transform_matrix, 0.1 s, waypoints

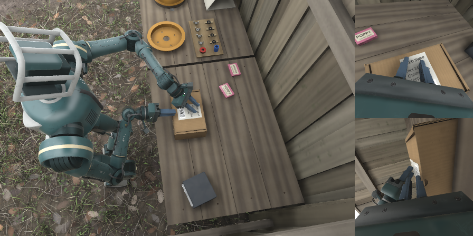R 465 -21 108, 97 -3 -22, -22 0 -98, 12. L 578 -9 101, 62 -39 -68, -54 -84 -1, 28. Base. Camera 407 -508 1171, 7 39 -92, 99 -16 0
right matrix: -0.028 -0.222 0.975 0.465 -1.000 -0.003 -0.029 -0.021 0.009 -0.975 -0.221 0.108; gripper: 0.012
left matrix: 0.565 -0.545 0.620 0.578 -0.375 -0.839 -0.395 -0.009 0.735 -0.010 -0.678 0.101; gripper: 0.028
base: 0.000 0.000 0.000

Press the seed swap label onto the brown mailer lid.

right matrix: -0.031 -0.223 0.974 0.436 -0.999 -0.005 -0.033 -0.083 0.012 -0.975 -0.223 0.107
left matrix: 0.574 -0.539 0.617 0.575 -0.370 -0.842 -0.392 -0.010 0.730 -0.003 -0.683 0.105
base: 0.000 -0.001 -0.001
